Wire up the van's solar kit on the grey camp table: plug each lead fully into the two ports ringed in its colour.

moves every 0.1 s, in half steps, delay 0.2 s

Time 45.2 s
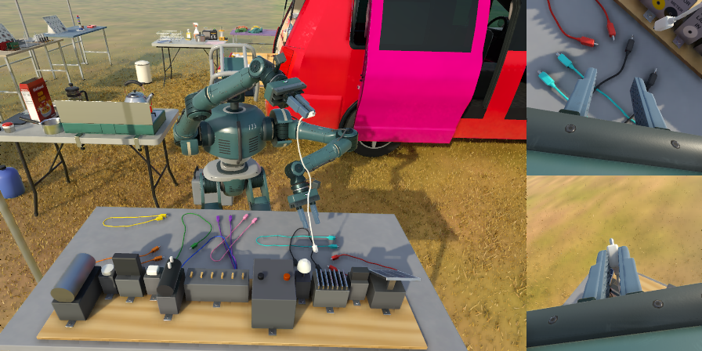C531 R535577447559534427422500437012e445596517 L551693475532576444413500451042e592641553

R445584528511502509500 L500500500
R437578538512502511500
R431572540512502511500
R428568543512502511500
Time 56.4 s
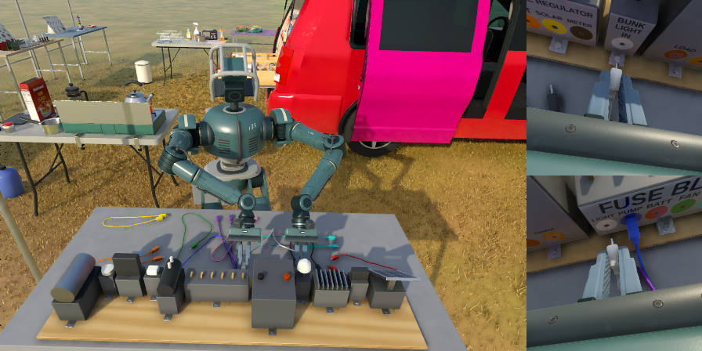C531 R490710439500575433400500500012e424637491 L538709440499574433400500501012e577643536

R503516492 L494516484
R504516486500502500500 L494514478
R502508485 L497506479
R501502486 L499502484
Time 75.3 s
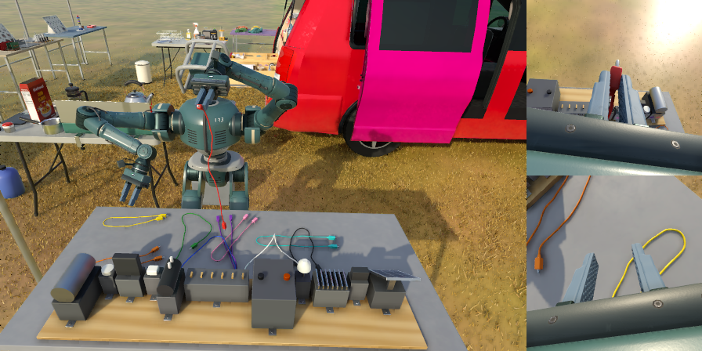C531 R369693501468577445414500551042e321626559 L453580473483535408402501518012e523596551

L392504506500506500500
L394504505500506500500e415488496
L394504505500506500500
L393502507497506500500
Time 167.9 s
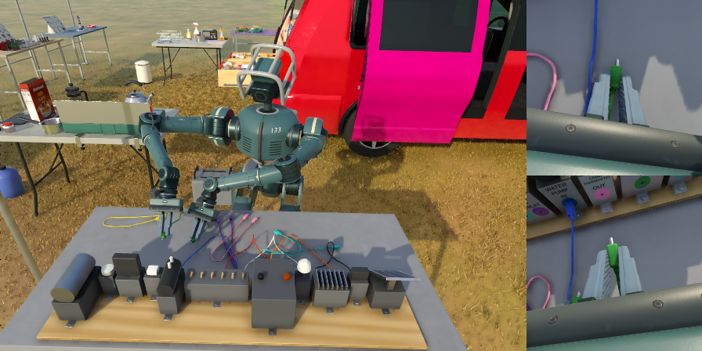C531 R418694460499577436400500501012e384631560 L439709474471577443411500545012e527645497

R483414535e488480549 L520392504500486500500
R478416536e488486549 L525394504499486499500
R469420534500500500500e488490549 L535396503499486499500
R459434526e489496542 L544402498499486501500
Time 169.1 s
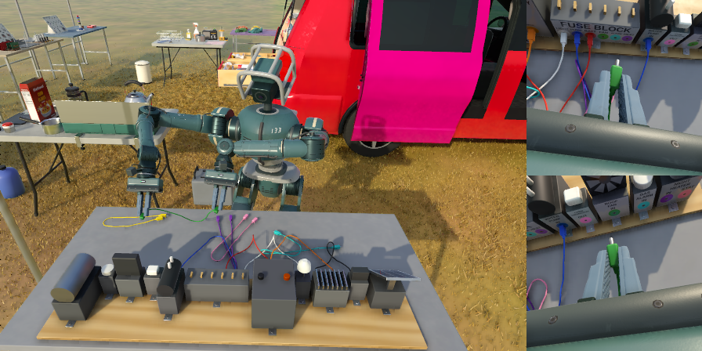C531 R401679460500575434400500500012e380629568 L465671463489575435401500516012e546624494

R501576453e522524447 L501592448499488501500
R501570456497500500500e522530450 L498586450499490499500
R501562462e520530460 L498576456499490499500
R499554469 L496566463499492501500
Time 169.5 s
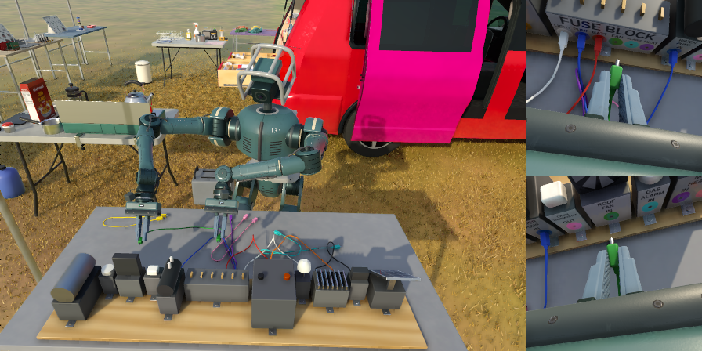C531 R401696449500575434400500500012e385634556 L467691451496575434400500506012e543636492

R500542476 L497554470
R500534482 L500542479
R501520489 L501524489500500500500
hold
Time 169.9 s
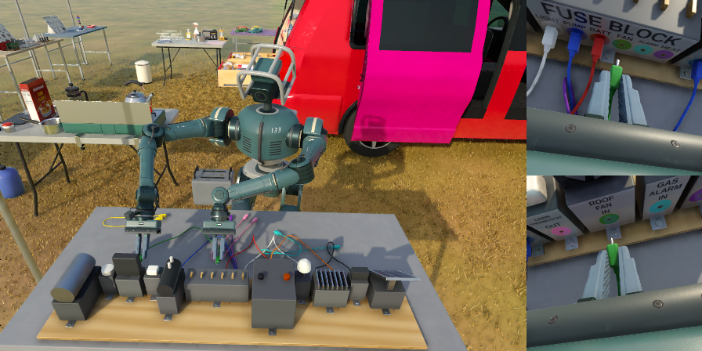C531 R401708441500574433400500500012e389641548 L466706442500574433400500500012e538646493

hold
hold
hold
R499502499 L499500499
R500510492500502500500 L496508493
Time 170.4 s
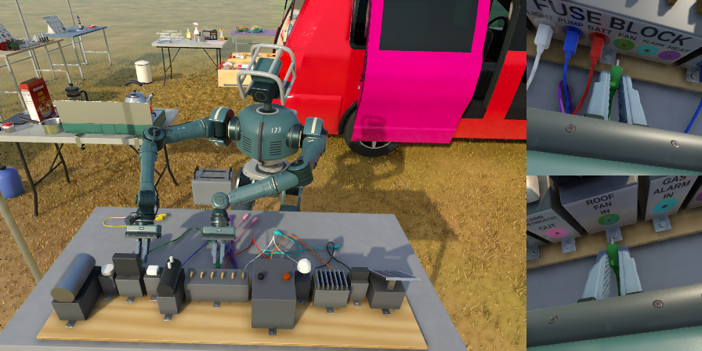C531 R401711440500574433400500500012e390643547 L466709440500574433400500500012e537648493

R502516485 L494516487
R501514480 L495514483
R500506479 L497506481
R501500483 L498500486
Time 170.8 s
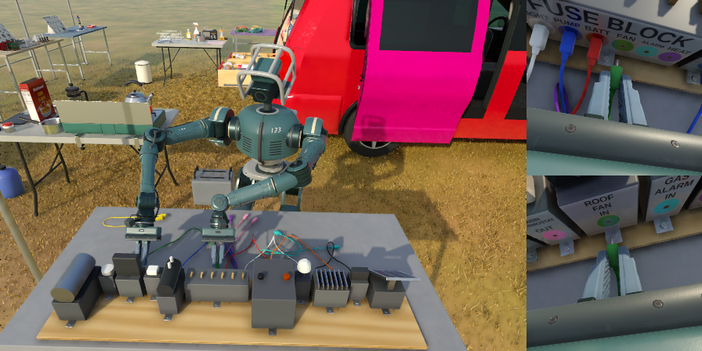C531 R401713438499574433400500501012e392644545 L466711439500574433400500500012e536649493

R502500487 L499500487
R498500489 L501500489
R499500487 L499500487
R501500486 L499500487
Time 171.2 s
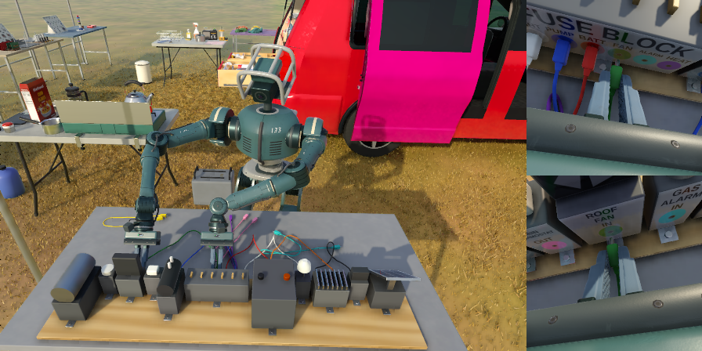C531 R401713434499574433400500501012e394646542 L465712435500574433400500500012e535651494

R501500486 L501500486
R500498482 L500500482
R498498477 L501498475
R500500473 L500498470
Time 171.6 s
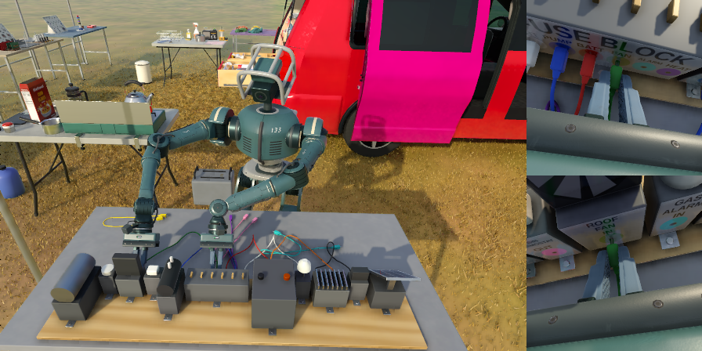C531 R401714433499575434400500501012e396648540 L465712433499575434400500501012e534651494

R498500474 L502498466
R499500472 L502498466
R500500476 L502498463
R500500473 L502498460
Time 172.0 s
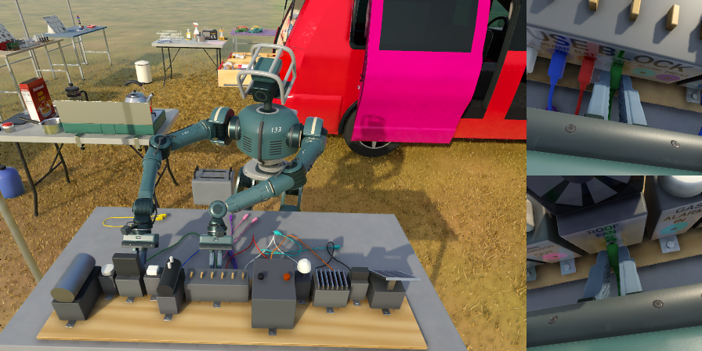C531 R401713431499575434400500501012e398649538 L465712432500576435400500500012e532652495

R500500470 L502498458
hold
hold
R500500467
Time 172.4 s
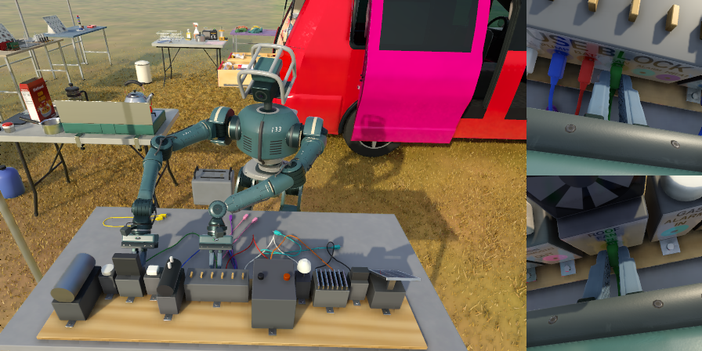C531 R401713431499576435400500501012e399650537 L465712432500577436400501500012e531653496

L502498460
R501502483 L502500479
R500502500 L502500496
R500504503 L501500499
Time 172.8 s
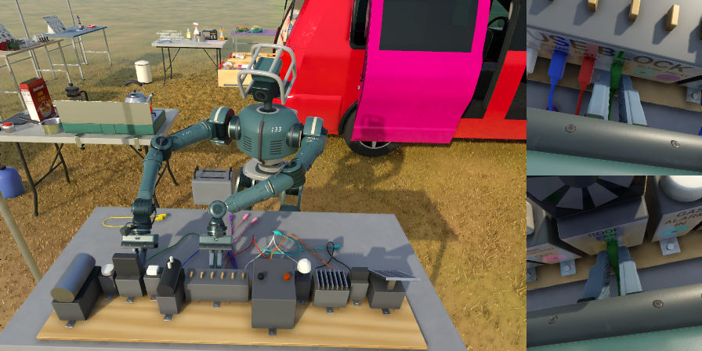C531 R401713431500576435400500500012e399650537 L465712432500577436400501500012e531653496

L503500497
R501502499
hold
R501502501500500500510 L503500497497500500510
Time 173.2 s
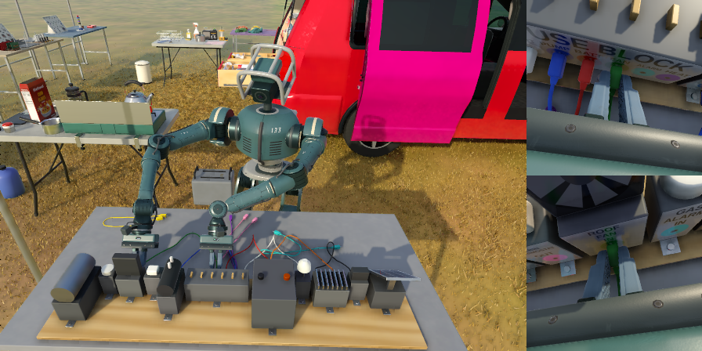C531 R401713431499574433400500501012e397648539 L465712432499575434400500500012e533652494

R501502501500500500508 L503500497499500499508
hold
hold
L498496504
R500492503 L499478517
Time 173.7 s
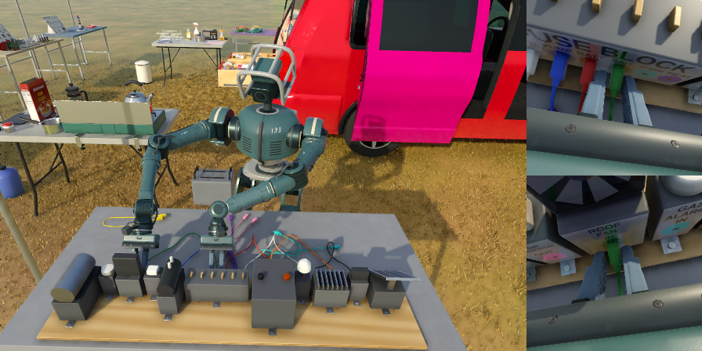C531 R401714431499574433400500501020e397648539 L465712431500574433400500500020e533652494

R500484508 L506460530500502500500
R501480513 L519460539500514500500
R502480514 L535470541500526500500
R501478516 L539480540501532501500
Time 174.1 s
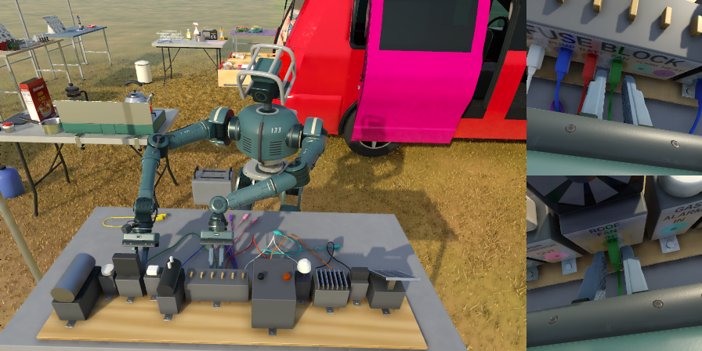C531 R401712432499574433400500501020e396647540 L466707435499574433400500501020e536648493

R503478519501500501522 L536486540503536500522
R505478523501502501500 L533490540501538499500
R504478526500504500500 L535492539500536500500
R504480529501506499500 L536496540500536500500e578484503
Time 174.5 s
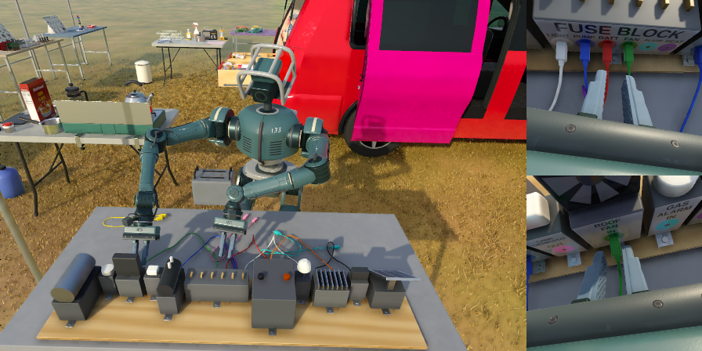C531 R402708435499574433400500501020e393643544 L472702443486574434402500520020e554642489

R507480532501506499500 L536498537501538499500e576486507
R507482532500506500500 L536496537501538499500e575486511
R508484533500506500500 L536498537501536499500
R507484534503506500500 L535498536503536500500
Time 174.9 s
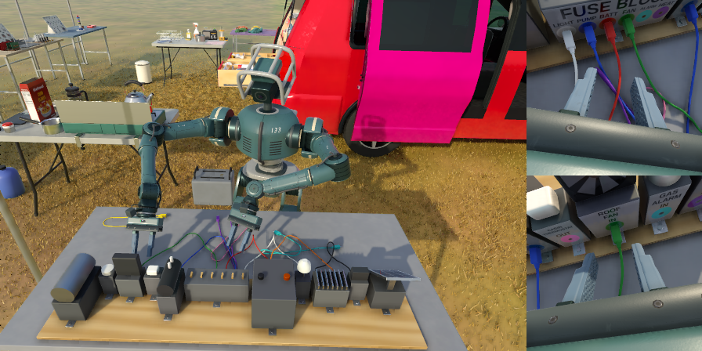C531 R403703442497575434400500505042e389638549 L481701453467575442414501551042e571639490

R507486534503506500500 L535500536503536500500
R510488534500506500500e489482524 L535500536500536500500
R510488534500506500500 L535500536500536500500
R511488536501506499500 L535502536500536500500
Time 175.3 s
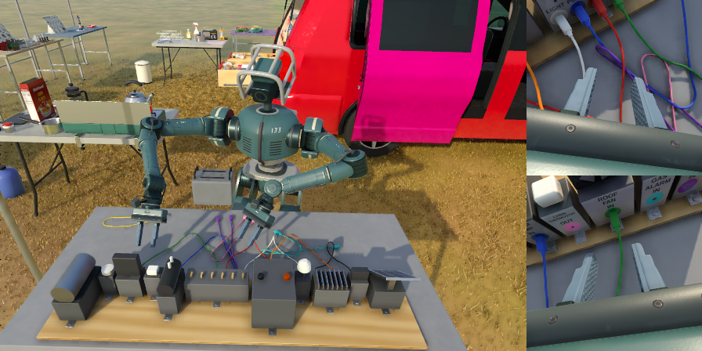C531 R405699449494575434400500509042e386634554 L489701461453575454431500572042e587637494

R511490536503506500500 L535502536500536500500e548482527
R511488533501504501500 L535502536501538499500
R510490534500504500500 L534502534501538499500
R511492533501506499500 L534502534499536499500
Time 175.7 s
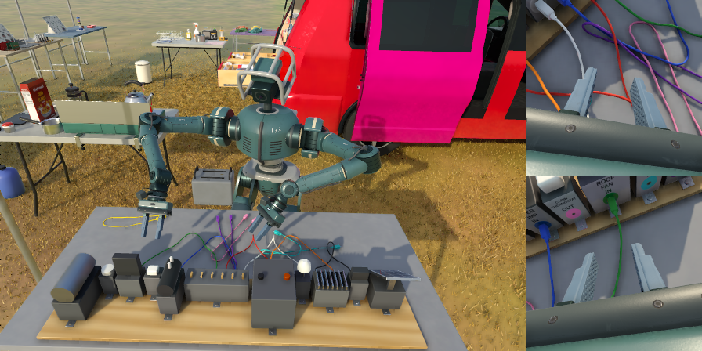C531 R407697456491576435401500513042e384632559 L496701468443575467451501587042e599635499

R511492530501506499500 L534502534499536499500
R510492529500504500500 L535504536500538500500
R510494529501504501500 L534506537500538500500
R511494527501504501500 L532506536499538499500
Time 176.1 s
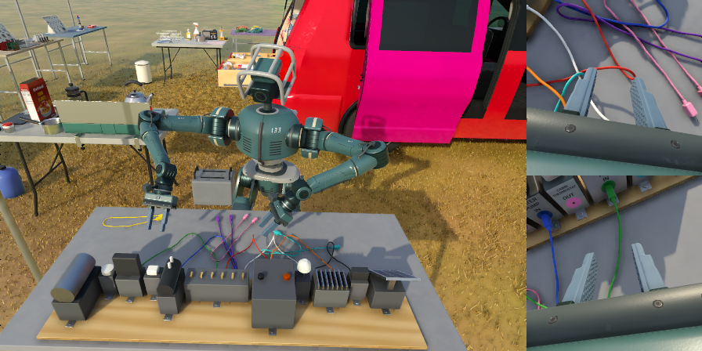C531 R409694465489576436402500518042e382631564 L505701476436576486480501598042e607634505

R510494526500504500500e496492514 L531506534500538497500
R509498525501504499500 L531506534500538497500
R509500522501504499500 L532508536500538500500
R509504519500504500500 L532510536500538500500
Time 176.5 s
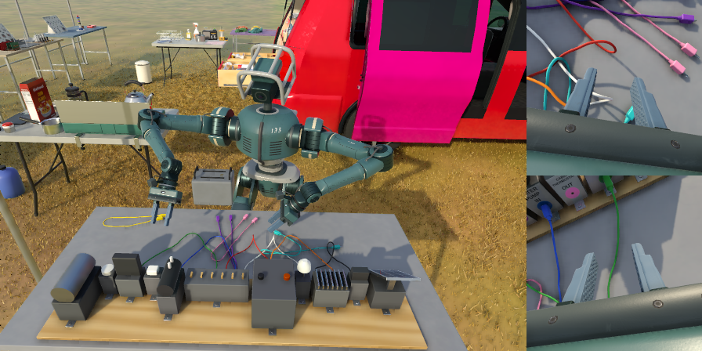C531 R411693470486576437402500520042e380631568 L511702484435576502505501600042e614640509

R509508516500504500500 L531512534499538499500
R505512512 L527518530499536499500
R503514506501502499500 L521522527500534500500
R501510501 L512516516500522500500
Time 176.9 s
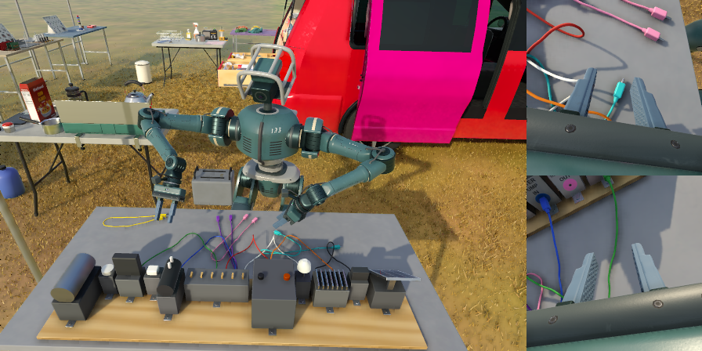C531 R413694475485576437403500524042e380631569 L519704492440577522536501593042e617643512

hold
hold
hold
L496526498501500499485
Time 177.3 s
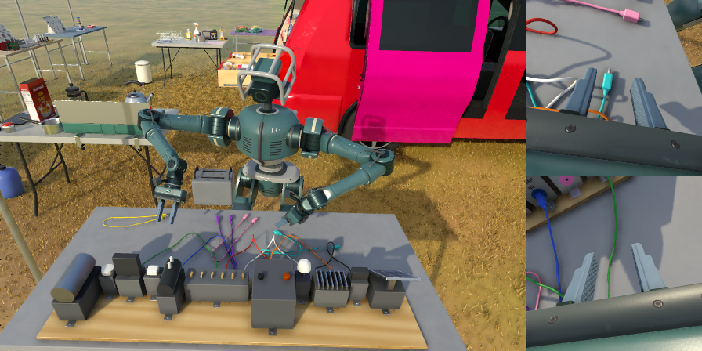C531 R414696476484577438403500525042e380631569 L522708496445577532551501586042e617645511

L493548498e482512484
L494552500503500500500e484512485
L497546500
L500538500
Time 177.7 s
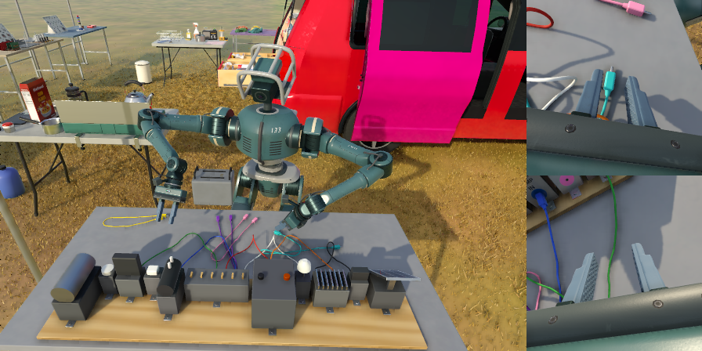C531 R414696476484577438403500525042e380631569 L521714496445577533551500586027e615647510

L500526500
L500512500
hold
hold
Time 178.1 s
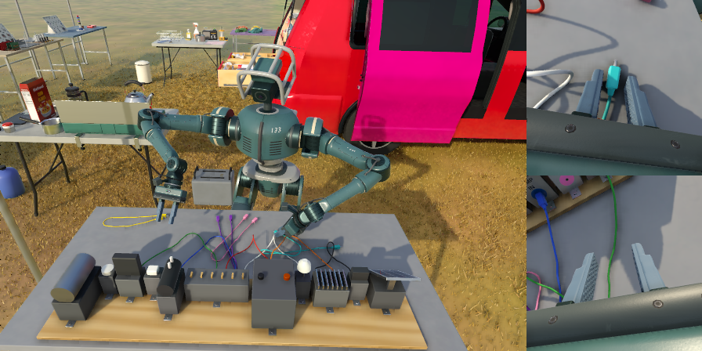C531 R414696476484577438403500525042e380631569 L521721496445577533551499586027e613650508

L499502499
L497504497500500500473
hold
hold
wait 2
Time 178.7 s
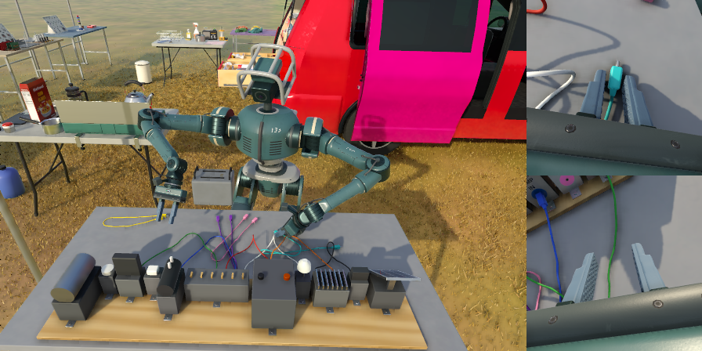C531 R414696476485577438403500525042e380631569 L520721495444576533551500586017e613650508

hold
L498500507503502500500
L482484516507502507500
L463464525511500515500
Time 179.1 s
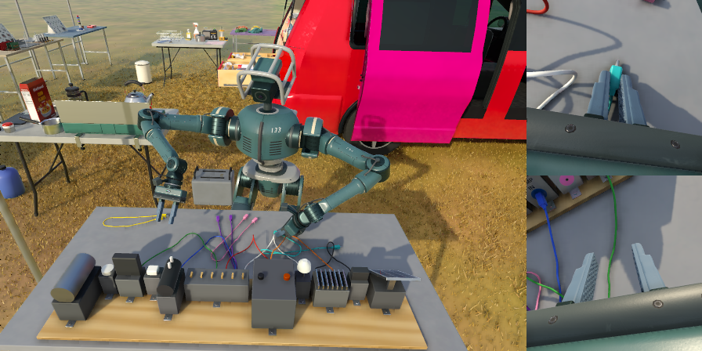C531 R414696476485577438403500525042e380631569 L520721495444576533551500586012e613650508

L462450524513498523500
L468442521516496529500
L475434517517494528500
L479424516512492522500
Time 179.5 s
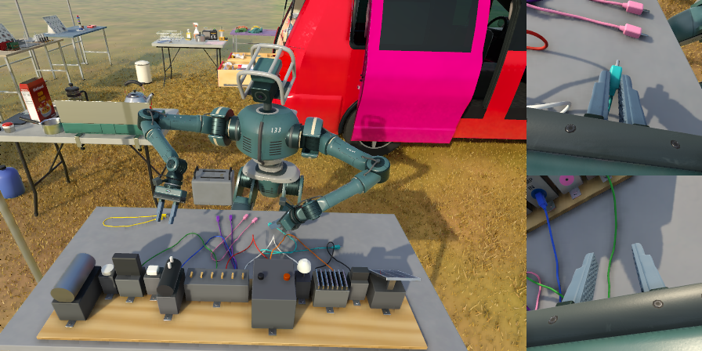C531 R414696476485577438403500525042e380631569 L513713500435565538551500586012e613651508

L488410514506492513500e522472518
L497400511504492504500e523462520
L504396507500492500500e521466524
L508396506499490499500e521466527
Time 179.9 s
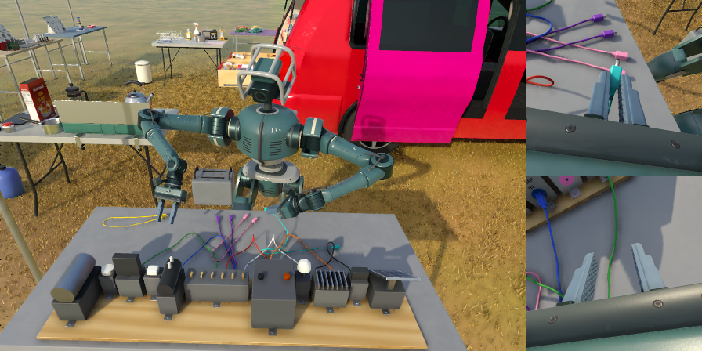C531 R414696476485577438403500525042e380631569 L510695503425553539546500589012e617650512

L512398505497490494500e521464527
L515398502498492491500e513464520
R500500500 L518398500500492497500e514472522
L520398501503492506500e518484526
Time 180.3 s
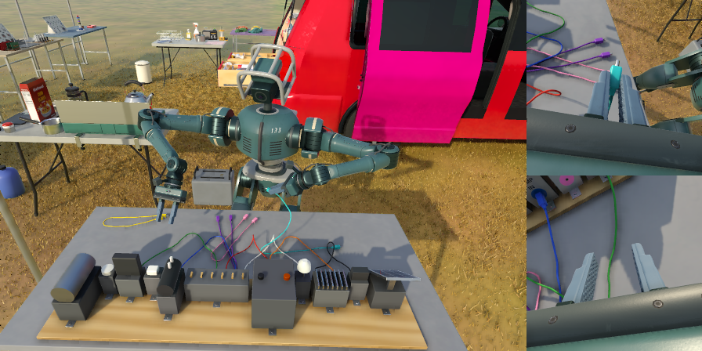C531 R414696476485577438403500525042e380632569 L512672505424556532539500592012e622642518

L523396501504492510500e520490528
L524394500505490514500e517492528
L523394498505490514500e517494525
L524396500505490514500e510490520
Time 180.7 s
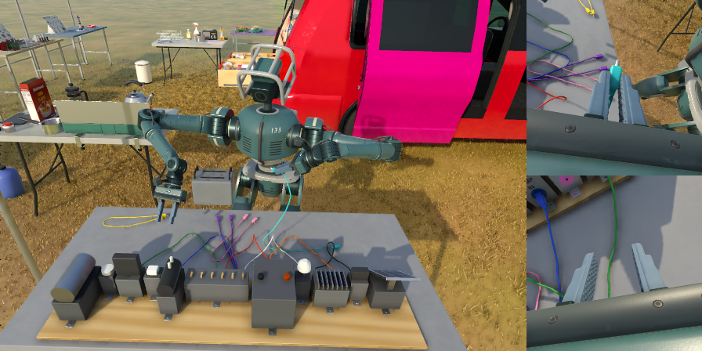C531 R414696476485577438403500525042e380631569 L517649505420553528533500594012e626637523

L523396498503492516500
L524396497503492516500
L524396497505490514500
L523394498503490516500
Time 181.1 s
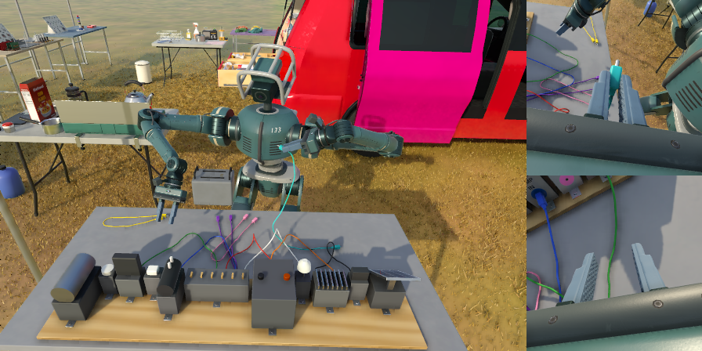C531 R414696476485577438403500525042e380631569 L522626505412542523526500597012e628635528

R507498502499504501500 L521394500503490516500
R514494506499510501500 L521394500503490516500e494478500
R518492508500512500500 L520394498503490516500e493472501
R519492507500514500500 L518394500502490514500e489468497
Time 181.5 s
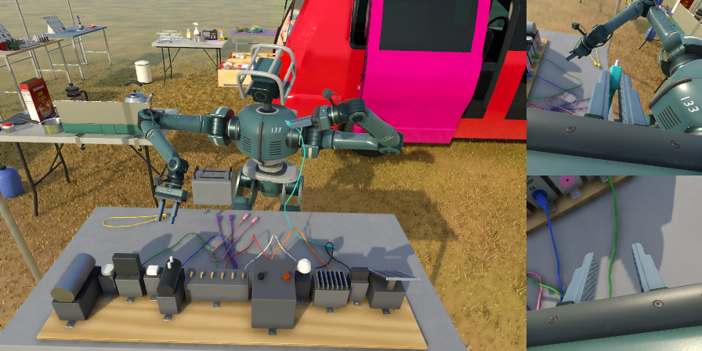C531 R415695476483576438404500527042e380631568 L528602505407531517518500598012e628632529

R519494507501514501500 L517394498501490516500e486468494
R519494507501514501500 L516392497501490516500e483464493
R522494507500514500500 L513392499502490517500e481460493
R521494505499512501500 L510394499501490516500e478458493
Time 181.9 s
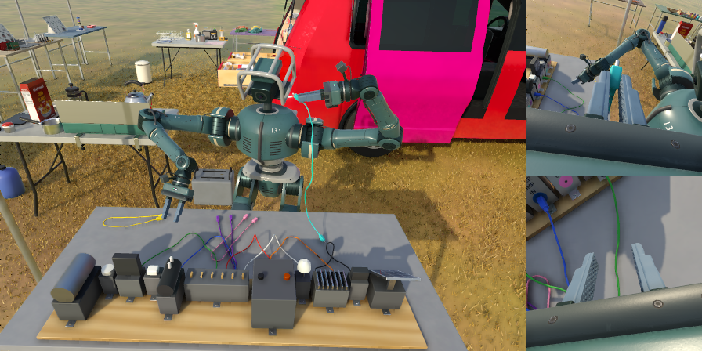C531 R419694478476577440407500537042e382630564 L532579505403520511511500599012e626626528

R519496507500512500500 L507402499501492516500e476458495
R517498507500512500500 L504412499501492513500
R515500505500510500500 L501426499499492511500
R514504504500508500500 L500440500500494508500
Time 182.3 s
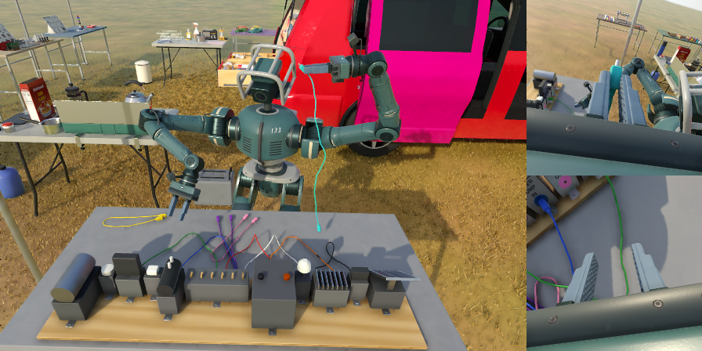C531 R424693479470576443411500546042e385628559 L534556505401509505505500600012e621616527

R508504503500506500500 L501466499
L500490500500500503500
hold
hold
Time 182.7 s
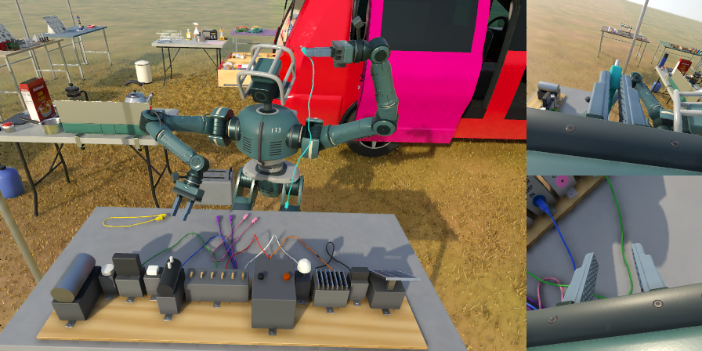C531 R426693480467576444414500551042e387627555 L534546505400505501501500600012e617610526

hold
hold
hold
hold
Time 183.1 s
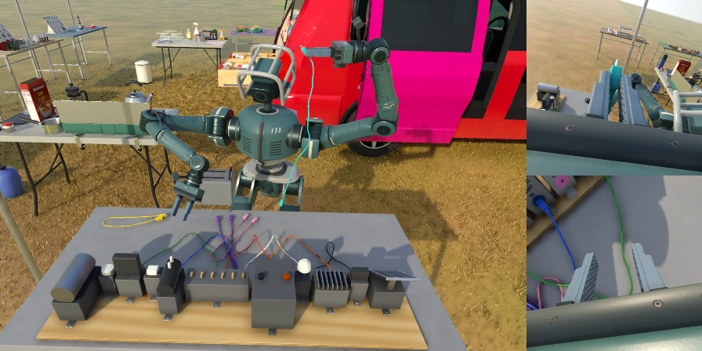C531 R426693480467576444414500551042e387627555 L534546505400504501501500600012e617610526

hold
hold
B500497500
B500492500
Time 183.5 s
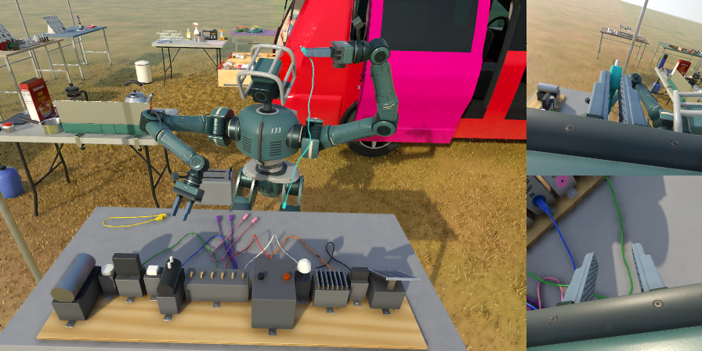C531 R426693480467576444414500551042e387627555 L534546505400504501501500600012e617610526

B501487500
B501483500
B501480500
B501477500
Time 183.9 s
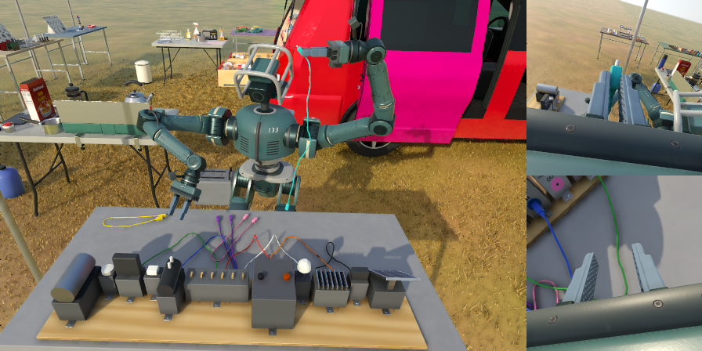C531 R422693481467576444414500551042e384627556 L530546506400504501501500600012e614610527

B501474500
B501471500
B501468500
B501466500
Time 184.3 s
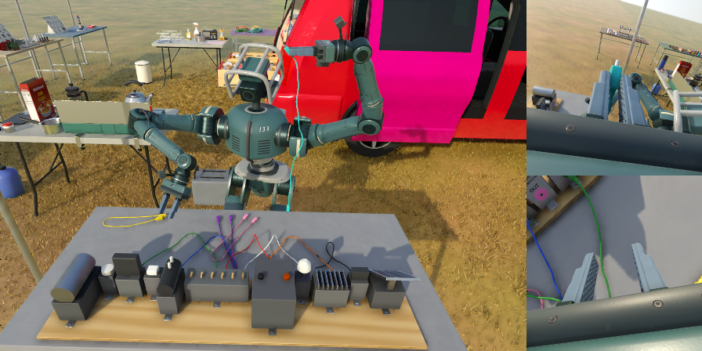C531 R411693483467576444414500551042e374627558 L520546508400504501501500600012e604610529

B501465500
B501464500
B501463500
B502462500
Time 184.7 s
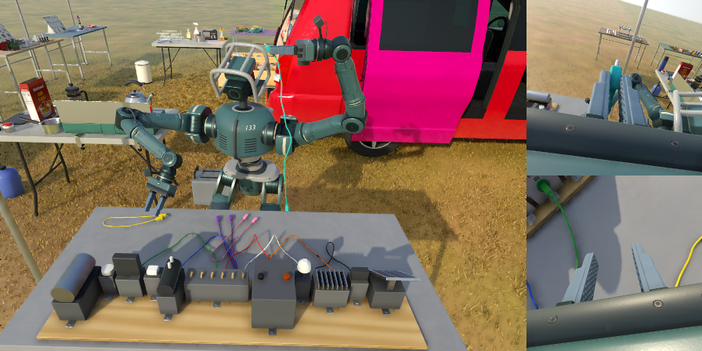C531 R397693487467576444414500551042e360627561 L505546511400504501501500600012e590610532

B502463500
B501464500
B501465500
B501466500
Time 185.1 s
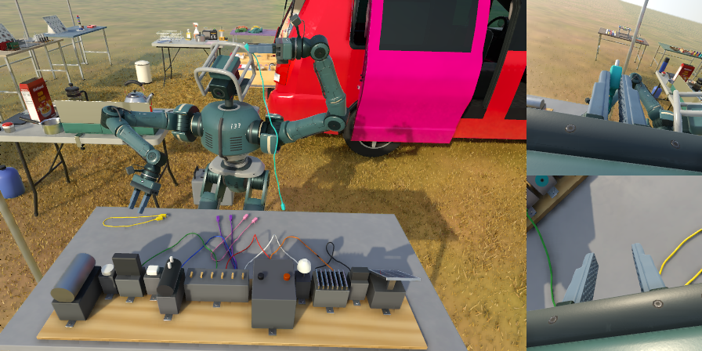C531 R380693490467576444414500551042e344627565 L488546514400504501501500600012e573610535

B502468500
B501471500
B501474501
B501477501
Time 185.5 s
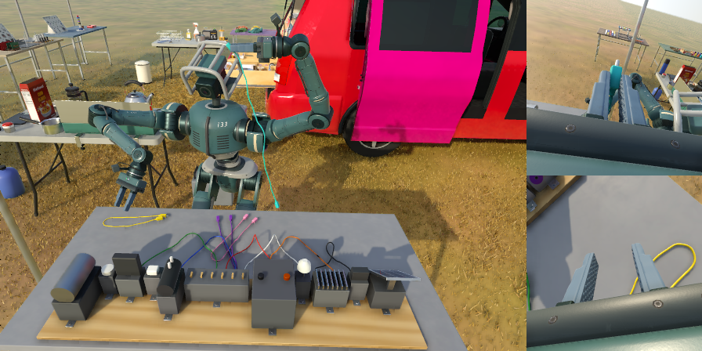C531 R366693493467576444414500551042e329627568 L474546518400504501501500600012e559610538

B501480500
B501483499
B500487500
B500492500
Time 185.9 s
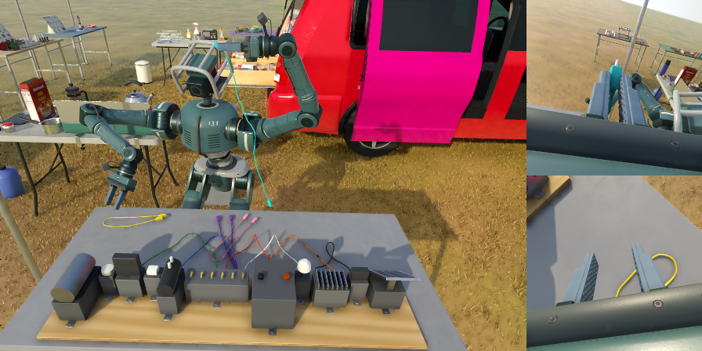C531 R357693495467576444414500550042e319627570 L465546519400504501501500600012e549610541

hold
hold
hold
hold
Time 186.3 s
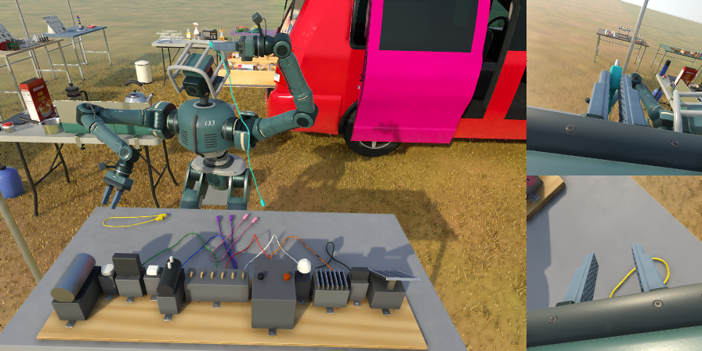C531 R353693496467576444414500550042e315627571 L462546520400504501501500600012e545610541

hold
hold
hold
hold
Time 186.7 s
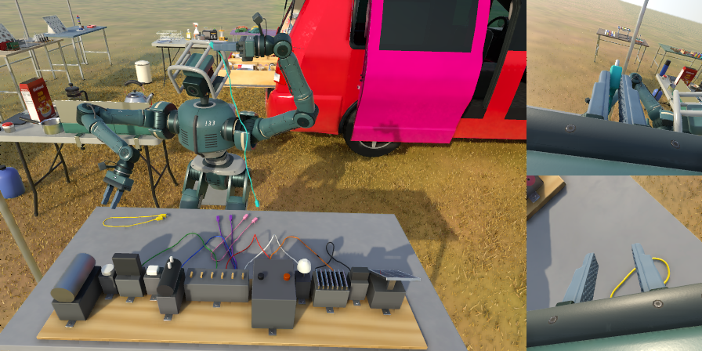C531 R354693496467576444414500550042e315627571 L462546520400504501501500600012e545610541

hold
hold
hold
L472502487500496500500
